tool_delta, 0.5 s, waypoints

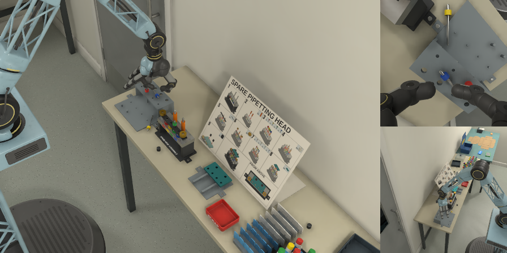R -130 1397 1542, 2 100 4, -97 1 26, 24, tips 0 -25 158, 30 125 157, 0 22 160, -30 125 157. Base. Camera 1509, 0 72 69, 100 0 0

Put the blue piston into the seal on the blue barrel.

R503502521498505448501t500500501i500500500m500500500r500500500 B500500500
